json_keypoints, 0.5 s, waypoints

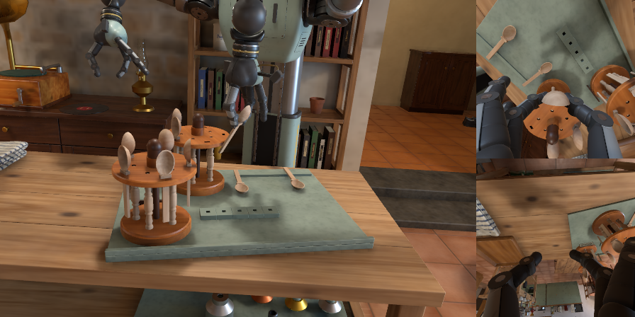R 520 -297 282, 38 20 -90, -41 91 2, 44, tips 0 -32 144, 23 103 129, 0 30 147, -23 103 129. L 569 140 221, 0 -4 -100, 98 -18 1, 17, tips 0 19 145, 23 -78 145, 0 -16 146, -23 -78 145. Base. Camera 1376 484 451, -86 -36 -35, -41 91 6
{"right": {"points": [474.2, -320.9, 389.9, 533.4, -326.1, 280.9, 506.9, -267.9, 282.5], "thumb": [0.0, -31.5, 144.4], "index": [23.0, 102.7, 129.1], "middle": [0.0, 30.2, 146.6], "ring": [-23.0, 102.8, 128.9]}, "left": {"points": [569.0, 144.4, 340.9, 587.3, 136.4, 221.1, 550.6, 143.0, 220.8], "thumb": [0.0, 18.6, 144.6], "index": [23.0, -78.0, 144.8], "middle": [0.0, -16.4, 146.2], "ring": [-23.0, -78.3, 144.6]}, "base": [0.0, 0.0, 0.000]}

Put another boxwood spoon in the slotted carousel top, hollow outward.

{"right": {"points": [474.6, -321.1, 389.6, 533.9, -326.4, 280.5, 507.3, -268.0, 282.1], "thumb": [0.0, -32.0, 144.3], "index": [23.0, 102.8, 129.3], "middle": [0.0, 30.3, 146.5], "ring": [-23.0, 102.7, 129.0]}, "left": {"points": [565.1, 116.7, 364.5, 573.4, 96.5, 246.0, 551.4, 100.4, 245.9], "thumb": [0.0, 12.3, 142.3], "index": [23.0, -78.8, 144.9], "middle": [0.0, -5.5, 142.2], "ring": [-23.0, -77.9, 144.7]}}
